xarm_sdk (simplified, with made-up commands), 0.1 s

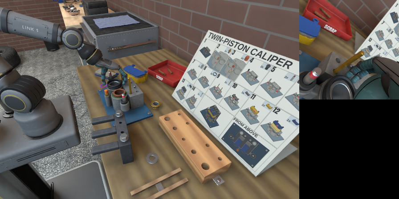R 370 -24 93, 0 0 -100, 94 -35 0, 67, tips 13 -1 105, 20 78 105, 5 78 105. Base. Camera 252 -620 457, 33 72 -62, 90 -44 -3
arm.set_servo_cartesian([370.4, -23.6, 92.7, -179.9, 0.2, 69.6])
arm.set_gripper_position(703)
arm.move_thumb(13.4, -1.4, 104.5)
arm.move_index(20.5, 78.2, 105.4)
arm.move_middle(5.1, 77.6, 105.0)
base.move(0.0, 0.0, 0.0)

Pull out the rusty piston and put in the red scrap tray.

arm.set_servo_cartesian([370.8, -24.1, 95.6, -179.9, 0.2, 69.6])
arm.set_gripper_position(697)
arm.move_thumb(12.8, 0.1, 104.6)
arm.move_index(20.4, 79.0, 105.3)
arm.move_middle(5.0, 78.6, 105.0)
base.move(-0.1, 0.1, 0.0)
